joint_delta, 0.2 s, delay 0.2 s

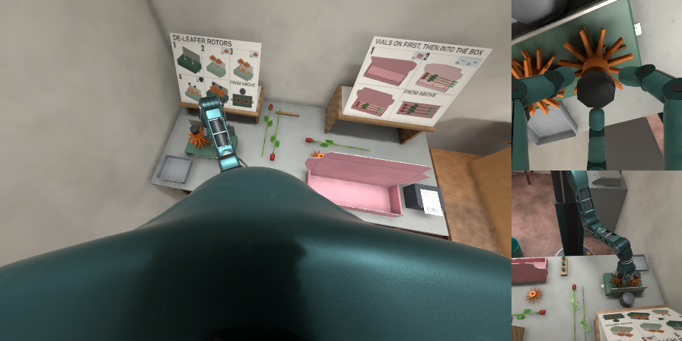R joints -18 28 85 7 -74 170, 565 174 182, 0 0 -100, -88 -48 0, 52, tips 0 -34 152, 29 17 152, -29 17 152. Torso joints 794. Base. Camera 87 -1 863, 38 -1 -93, -2 -100 0

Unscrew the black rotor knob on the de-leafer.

R500500501500500500485t500508500i493496500m507496500 B500500500
